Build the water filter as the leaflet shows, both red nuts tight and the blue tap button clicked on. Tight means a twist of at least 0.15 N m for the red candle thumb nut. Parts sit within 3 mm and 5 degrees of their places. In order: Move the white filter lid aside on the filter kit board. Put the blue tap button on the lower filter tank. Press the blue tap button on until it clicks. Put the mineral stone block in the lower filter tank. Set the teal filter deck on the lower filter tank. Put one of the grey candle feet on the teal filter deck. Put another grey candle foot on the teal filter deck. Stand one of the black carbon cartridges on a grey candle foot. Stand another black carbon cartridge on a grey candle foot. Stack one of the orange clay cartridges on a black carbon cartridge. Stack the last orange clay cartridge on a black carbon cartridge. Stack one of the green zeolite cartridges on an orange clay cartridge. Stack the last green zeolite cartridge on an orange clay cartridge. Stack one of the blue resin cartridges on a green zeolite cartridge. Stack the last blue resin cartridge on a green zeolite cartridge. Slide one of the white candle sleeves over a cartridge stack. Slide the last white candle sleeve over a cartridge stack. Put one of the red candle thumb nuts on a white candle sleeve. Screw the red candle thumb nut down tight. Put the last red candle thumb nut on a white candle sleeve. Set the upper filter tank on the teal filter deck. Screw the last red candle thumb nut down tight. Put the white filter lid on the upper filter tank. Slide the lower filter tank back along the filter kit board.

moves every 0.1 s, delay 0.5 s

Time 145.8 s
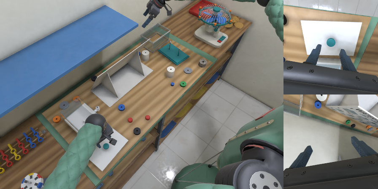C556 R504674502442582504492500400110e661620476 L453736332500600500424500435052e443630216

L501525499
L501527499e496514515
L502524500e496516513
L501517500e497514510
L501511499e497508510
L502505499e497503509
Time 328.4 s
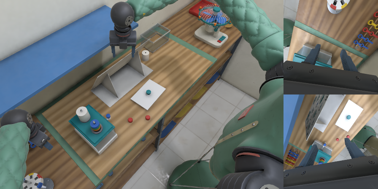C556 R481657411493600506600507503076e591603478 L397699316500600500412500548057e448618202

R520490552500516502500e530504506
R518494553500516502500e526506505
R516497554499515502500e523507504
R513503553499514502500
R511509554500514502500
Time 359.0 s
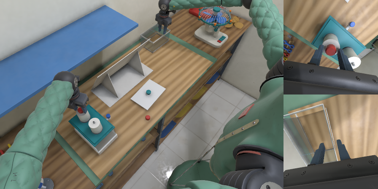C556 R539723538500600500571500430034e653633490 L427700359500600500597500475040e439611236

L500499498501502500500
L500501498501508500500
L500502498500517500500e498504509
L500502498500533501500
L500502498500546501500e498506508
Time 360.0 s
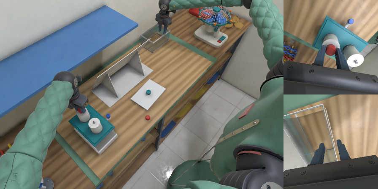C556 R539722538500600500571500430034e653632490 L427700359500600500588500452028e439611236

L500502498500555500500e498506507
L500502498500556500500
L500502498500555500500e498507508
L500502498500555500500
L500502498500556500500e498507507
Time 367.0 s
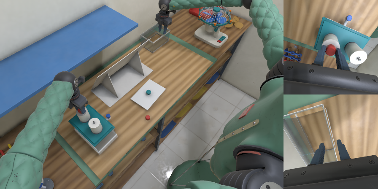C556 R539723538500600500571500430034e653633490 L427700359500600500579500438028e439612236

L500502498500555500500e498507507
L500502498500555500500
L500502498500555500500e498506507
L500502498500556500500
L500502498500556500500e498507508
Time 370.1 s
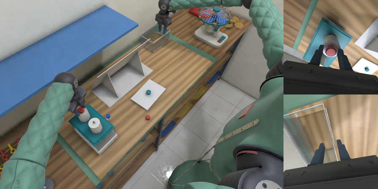C556 R539723538500600500571500430034e653632490 L427701359500600500537500593039e438620234

L500498499500447500500e498501510
L501499499500447500500
L501499498501446500500e499499508
L501500498500445500500
L500498498500445500500e499499509
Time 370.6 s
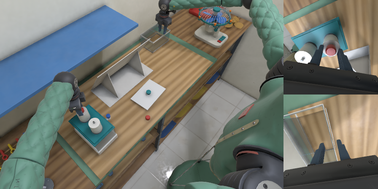C556 R539723538500600500571500430034e653633490 L427701359500600500466500594039e438618235

L500499498500446500500
L500499498500446500500e499498508
L501499499500446500500
L501498499500447500500
L500499499500445500500e498501509
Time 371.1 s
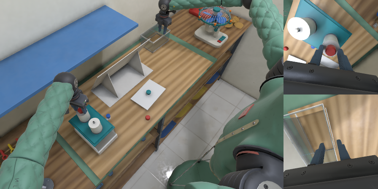C556 R539723538500600500571500430034e653633490 L427701359500600500403500525039e438617235

L500499498501445500500e499497509
L500498499501446500500
L501499498500446500500e499500509
L501498499500446500500
L501499498500445500500e499498509
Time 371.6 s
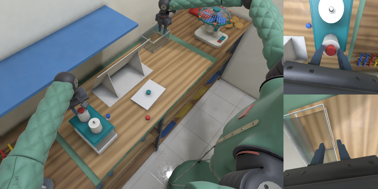C556 R539723538500600500571500430034e653633490 L427701359500600500426500433039e438615235

L500499498500445500500
L500498498500446500500e499498508
L500499499501446500500
L500499499501446500500e499498509
L501499498500457500500
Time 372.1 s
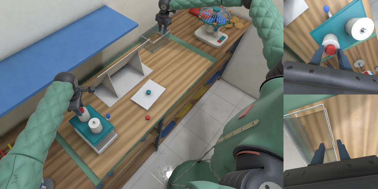C556 R539723538500600500571500430034e653633490 L427701359500600500514500401039e439613236

L501498499500478500500
hold
L500499498
L500499498500501500478
hold
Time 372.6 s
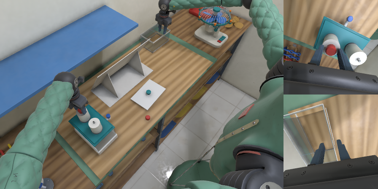C556 R539723538500600500571500430034e653633490 L427701359500600500591500458039e439611236

hold
hold
L500499498500504500500
L500501498500511500500
L500502498500524500500e498505507
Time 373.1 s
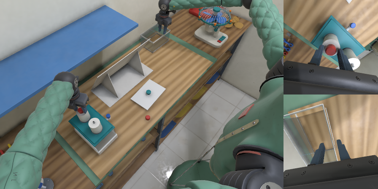C556 R539723538500600500571500430034e653633490 L427701359500600500597500476039e439610237

L500502498500540500500
L500502498500551500500e498507507
L500502498500555500500
L500502498500554500500e498507507
L500502498500555500500
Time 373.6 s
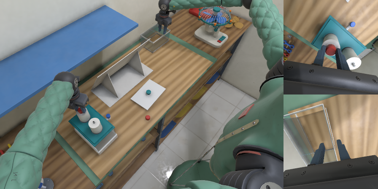C556 R539723538500600500571500430034e653633490 L427701359500600500595500469029e439611237

L501502498500555500500e498506507
L501502498500556500500
L501502498500556500500e498506507
L501502498500556500500
L500502498500554500500
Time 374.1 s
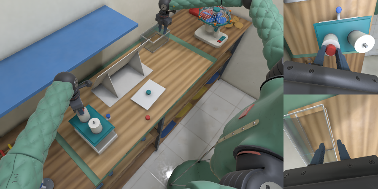C556 R539723538500600500571500430034e653633490 L427701359500600500539500408029e439613236

L500502498500555500500e498507508
L500502498500555500500
L500502498500555500500e498506508
L500502498500554500500
L500502498500554500500e498506508
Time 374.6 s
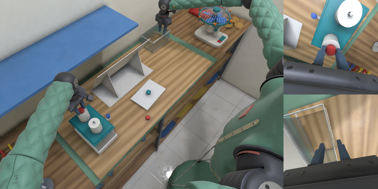C556 R539723538500600500571500430034e653633490 L427701359500600500444500417029e438614236

L500501498500555500500
L500501498500556500500e498506508
L500501498500556500500
L500501498500555500500e499504506
L500501498500555500500
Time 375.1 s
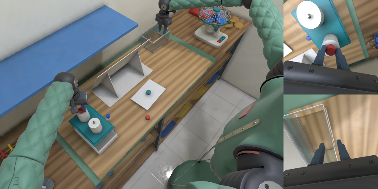C556 R539722538500600500571500430034e653632490 L427701359500600500400500501029e438616235

L500501498500554500500e498506508
L500501498500554500500
L500501498500555500500e498505509
L500501498501543500500
L500501498501522500500
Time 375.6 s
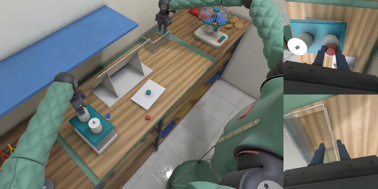C556 R539723538500600500571500430034e653633490 L427701359500600500446500584029e438618235

hold
hold
L500501498500500500511
hold
hold
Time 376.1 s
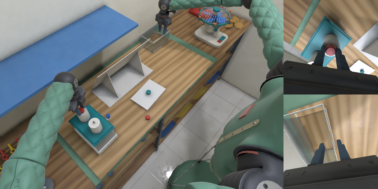C556 R539723538500600500571500430034e653633490 L427701359500600500534500594029e438619235

hold
L501498499501498500500
L501497499501492500500
L501496498500483500500e499498508
L500497498500468500500e499497509
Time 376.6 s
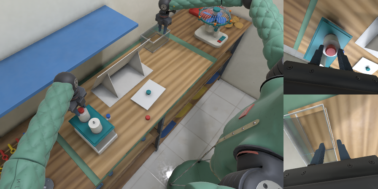C556 R539723538500600500571500430034e653633490 L427701359500600499540500592040e438620235

L500498499500454500500
L500499499500446500500e498502510
L500499498500446500500
L501499498500446500500e499498508
L501500498500445500500
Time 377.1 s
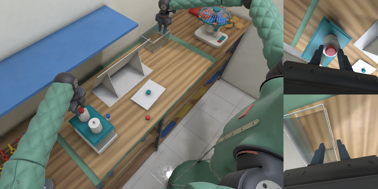C556 R539723538500600500571500430034e653633490 L427701359500600500528500596040e438619234

L501497499500446500500e499498509
L500498498500446500500
L500499498500445500500e499499508
L500500498500446500500
L501498499500446500500e498501510
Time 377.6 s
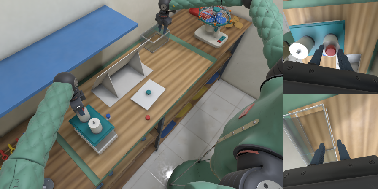C556 R539723538500600500571500430034e653632490 L427701359500600500441500581040e438618235

L501498499500445500500e498500510
L500499498501446500500e499498509
L500500498501445500500
L500498499500445500500e499499508
L501498499500445499500
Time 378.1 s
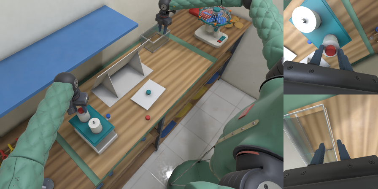C556 R539723538500600500571500430034e653633490 L427701359500600500400500496040e438616235

L501499499500446500500e499498509
L500500498500446500500
L500498498500446500500e499498508
L500498498501445500500
L501498499501445500500e499497509
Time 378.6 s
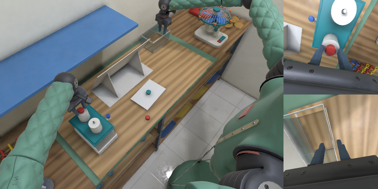C556 R539723538500600500571500430034e653633490 L427701359500600500449500414040e438614235

L501499498500446500500
L501498499500445500500
L500499499500449500500e499499509
L500499499500468500500
hold
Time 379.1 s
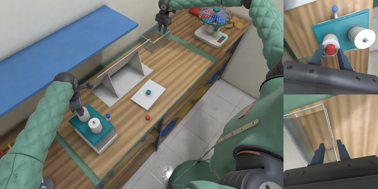C556 R539722538500600500571500430034e653633490 L427701359500600500544500410040e439612236

L500499498500498500500
L500499497501500500477
hold
hold
hold
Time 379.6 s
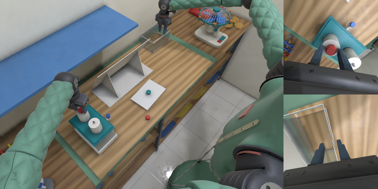C556 R539723538500600500571500430034e653633490 L427701359500600500597500475040e439610237

L501499499500501500500
L501501499500508500500
L501502499500518500500
L500502498500533500500e498505508
L500502498500546500500
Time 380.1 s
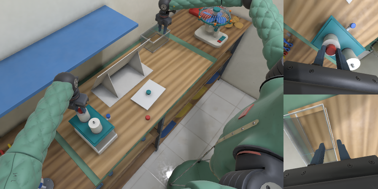C556 R539722538500600500571500430034e653633490 L427701359500600500597500477029e439610236

L501502498500554500500
L501502498500554500500e498507508
L501502498500555500500
L501502498500556501500
L501502498500556501500e497509509
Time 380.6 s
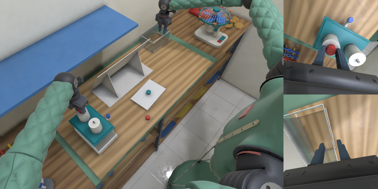C556 R539723538500600500571500430034e653633490 L427701359500600500583500445029e439611236

L501502498500556500500
L501502498500556500500e498506508
L501502498500555500500
L501502498500555500500e498507509
L501502497500555500500
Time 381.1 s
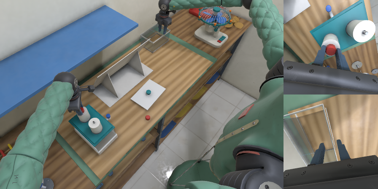C556 R539723538500600500571500430034e653633490 L427701359500600500502500400029e439614236

L501502497500556500500e498506509
L501502497500556500500
L500502497500554500500e498506509
L500502497500555500500
L500502497500555501500e498506510
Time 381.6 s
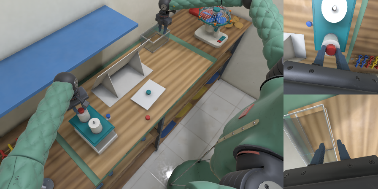C556 R539723538500600500571500430034e653633490 L427701359500600500417500444029e438615235

L500502497500555501500
L500502498500555501500e498506509
L499502498500555501500
L499502498500555501500e498506509
L499502498500555501500
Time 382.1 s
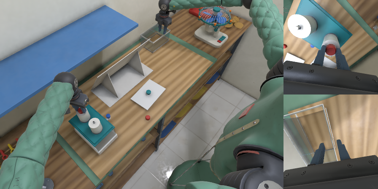C556 R539723538500600500571500430034e653632490 L427701359501600500408500538029e438617235

L499502498500555501500e499503506
L499501498500551500500
L499501498500534500500
hold
hold
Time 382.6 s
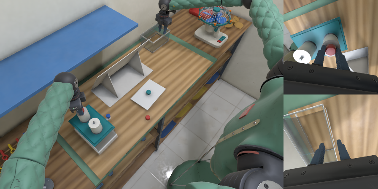C556 R539722538500600500571500430034e653632490 L427701359500600500481500598029e438618235

hold
L500501498501500500511
hold
hold
L500499499
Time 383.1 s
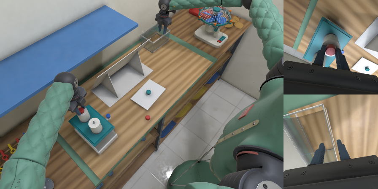C556 R539723538500600500571500430034e653633490 L427701359500600500539500592029e438619235

L501498499500496500500
L501497498500489500500
L501496498500475500500e499497508
L500497498500460500500e499496509
L500498499500450500500
L500499499500447500500
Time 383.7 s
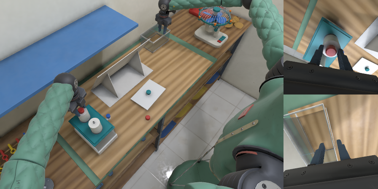C556 R539723538500600500571500430034e653633490 L427702359500600500539499592040e438620234

L500499499500445500500e498501510
L500499498500445500500
L501498498500446500500e499497508
L501500498500446500500
L500498499500446500500e499498509
